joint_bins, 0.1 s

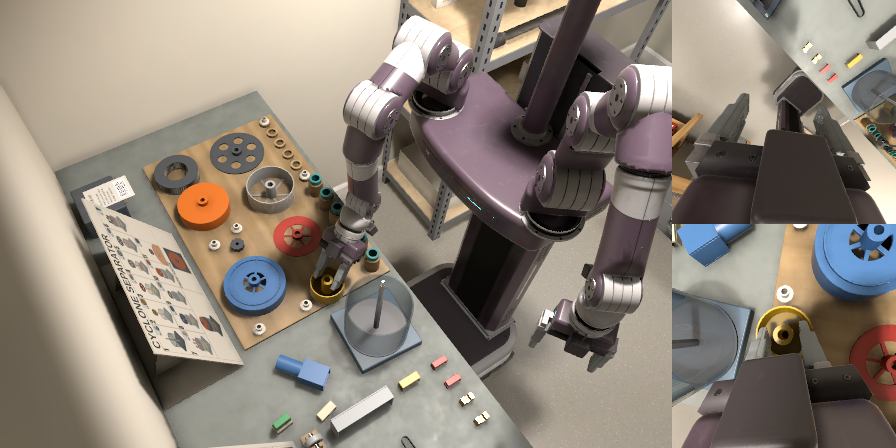R joints -19 44 50 92 0 -41 0, 435 -57 61, 53 18 -83, 32 -95 0, 42. L joints 52 2 19 124 0 34 -20, 234 411 320, 0 1 -100, 53 -85 0, 94. Torso joints 849. Base. Camera 806 540 1313, -31 -47 -82, -85 53 1

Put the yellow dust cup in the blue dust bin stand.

128 128 128 128 128 129 128 0 128 128 128 128 128 128 128 255 128 128 128 128
